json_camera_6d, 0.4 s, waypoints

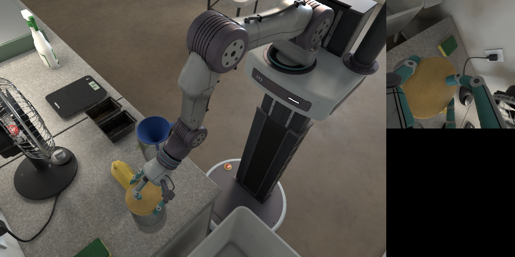R -144 182 692, -60 77 23, -80 -59 -11, 69, tips 0 -59 122, -2 -1 111, -54 31 122. Camera 858, 2 -61 -79
{"arm": {"position": [-0.144, 0.182, 0.692], "rotation": [-0.049, 0.249, -0.967, -0.801, -0.588, -0.111], "gripper": 0.069, "thumb": [0.000, -0.059, 0.122], "index": [-0.002, -0.001, 0.111], "middle": [-0.054, 0.031, 0.122]}}

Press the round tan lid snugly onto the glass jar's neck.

{"arm": {"position": [-0.143, 0.183, 0.694], "rotation": [-0.049, 0.242, -0.969, -0.801, -0.589, -0.106], "gripper": 0.055, "thumb": [0.000, -0.060, 0.122], "index": [-0.001, 0.000, 0.111], "middle": [-0.055, 0.031, 0.122]}}
